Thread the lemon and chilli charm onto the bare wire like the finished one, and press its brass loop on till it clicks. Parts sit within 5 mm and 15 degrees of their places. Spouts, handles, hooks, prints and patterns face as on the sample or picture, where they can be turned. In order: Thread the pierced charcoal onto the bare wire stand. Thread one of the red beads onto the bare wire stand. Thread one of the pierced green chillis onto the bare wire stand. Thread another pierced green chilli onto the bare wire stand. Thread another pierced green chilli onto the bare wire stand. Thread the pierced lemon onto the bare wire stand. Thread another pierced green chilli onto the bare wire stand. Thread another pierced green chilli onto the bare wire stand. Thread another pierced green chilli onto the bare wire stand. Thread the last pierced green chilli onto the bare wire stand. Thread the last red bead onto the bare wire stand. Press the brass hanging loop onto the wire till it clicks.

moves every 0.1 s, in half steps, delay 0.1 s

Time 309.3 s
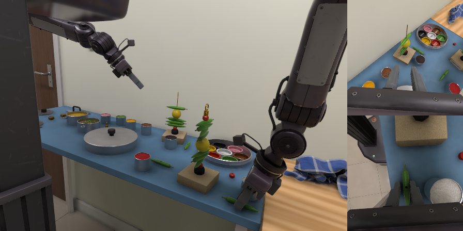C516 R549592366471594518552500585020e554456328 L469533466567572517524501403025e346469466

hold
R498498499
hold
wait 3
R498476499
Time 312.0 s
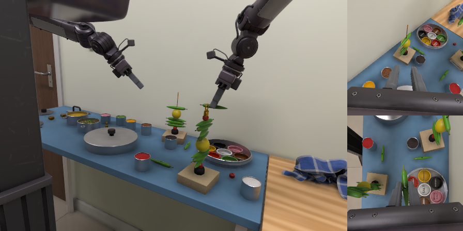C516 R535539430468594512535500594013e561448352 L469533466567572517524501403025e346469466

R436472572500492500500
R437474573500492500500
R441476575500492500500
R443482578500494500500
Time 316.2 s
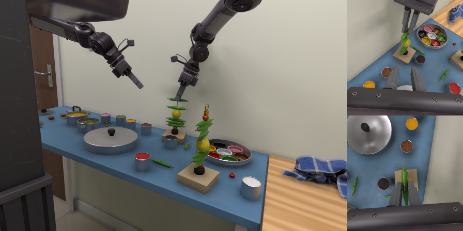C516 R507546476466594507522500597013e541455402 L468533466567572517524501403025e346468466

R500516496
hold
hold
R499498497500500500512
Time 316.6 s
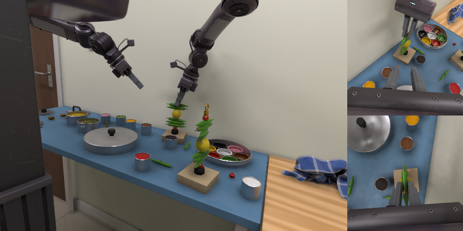C516 R507552475467594508522500597013e540457402 L468533466567572517524500403025e346468466

hold
hold
hold
hold
hold
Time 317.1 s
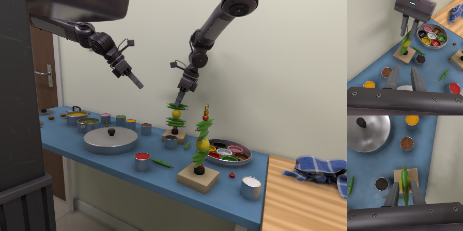C516 R507552475467594507522500597025e540457402 L468533466567572517524500403025e346468466

hold
hold
R505496496
R516484491
R528470481
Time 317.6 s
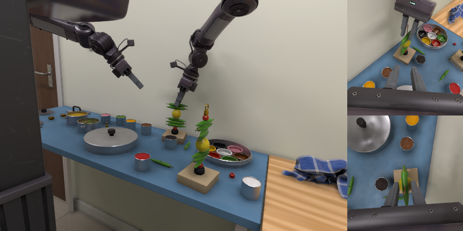C516 R507552475467594507522500597025e540457402 L468533466567572517524500403025e346468466

R532466458
R528476433499502497500
R507502417499506493500 L500498496
R482526413497510489500
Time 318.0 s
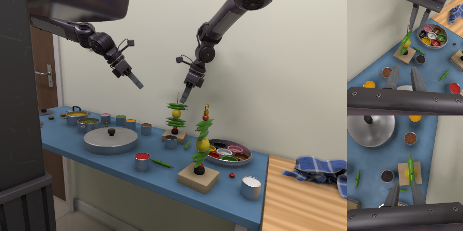C516 R513546467468594507523500597025e548454393 L468533466567572517524500403025e346468466

R469538415495512488500e517514457
R467542418496512486500
R466544416494512485500
R468542416494514485500
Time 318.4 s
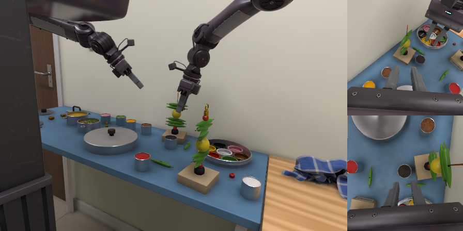C516 R509552451476597508530500595025e553457382 L469533466567572517524501403025e346468466

R469542415494514485500
R469542415493512485500
R468544416493512485500e493526496
R470546422493512487500e489528499
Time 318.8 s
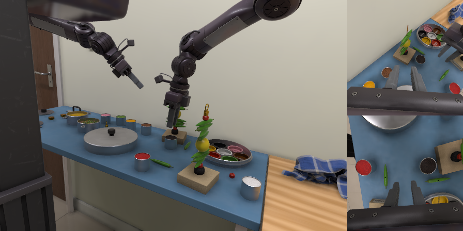C516 R501563430490599504541500591025e553463376 L468533466567572517524501403025e346468466

R475548436494510490500e488530498
R481550451496506491500e484532500
R491544470497504494500e486524504
R496532486499504497500
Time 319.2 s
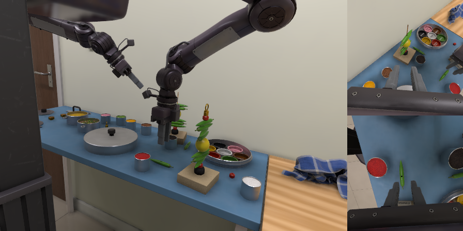C516 R496574416499600501548500588025e550469376 L468533466567572517524501403025e346468466

R498516495
hold
hold
hold
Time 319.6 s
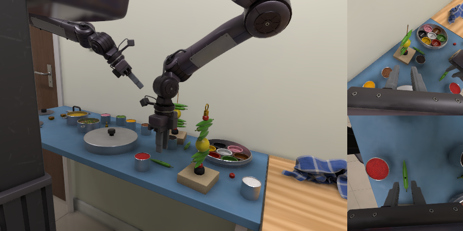C516 R495579414500600500549500587025e549472376 L468533466567572517524500403025e346468466

hold
hold
R500500500
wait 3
R499518497
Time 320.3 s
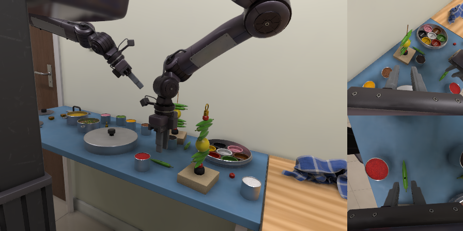C516 R495579414500600500549500587025e549472376 L468533466567572517524501403025e346468466

R499538497
R499548497500502500500
R499548497
R499540497
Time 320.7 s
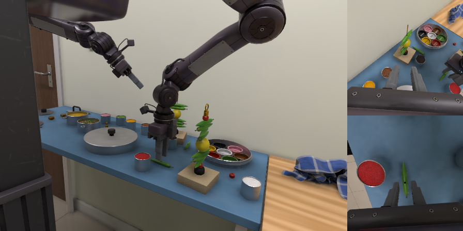C516 R495587414500600500550500587025e546475376 L468533466567572517524501403025e346468466

R501526498
R501514498
hold
hold
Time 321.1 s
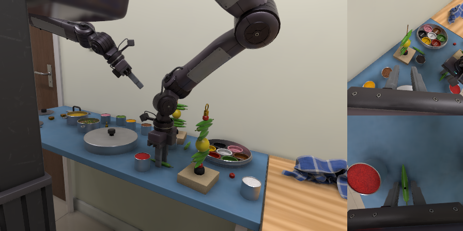C516 R495592414500600500550500587025e544478377 L468533466567572517524501403025e346468466

hold
R501498498500500500486
hold
hold
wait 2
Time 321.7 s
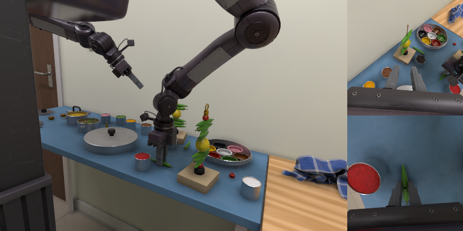C516 R495592414500600500550500587013e544478377 L468533466567572517524501403025e346468466

hold
R498500499500500500497
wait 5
R499500497
hold
hold
R501478498
